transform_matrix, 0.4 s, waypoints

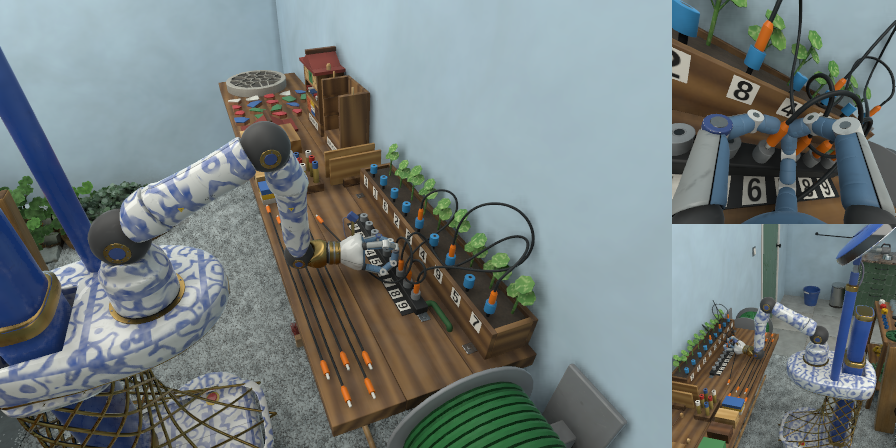R 655 -41 71, 96 -26 -4, -26 -96 3, 6, tips 0 -13 132, 7 8 131, -4 9 131. Base. Camera 278 -726 750, 24 76 -61, 95 -32 -3
matrix: 0.048 -0.262 0.964 0.655 0.014 -0.965 -0.263 -0.041 0.999 0.026 -0.043 0.071; gripper: 0.006; thumb: 0.000 -0.013 0.132; index: 0.007 0.008 0.131; middle: -0.004 0.009 0.131
base: 0.000 0.000 0.000

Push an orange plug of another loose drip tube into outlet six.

matrix: 0.043 -0.262 0.964 0.655 0.006 -0.965 -0.263 -0.041 0.999 0.017 -0.040 0.065; gripper: 0.021; thumb: 0.000 0.012 0.111; index: -0.018 -0.011 0.100; middle: 0.019 -0.011 0.100
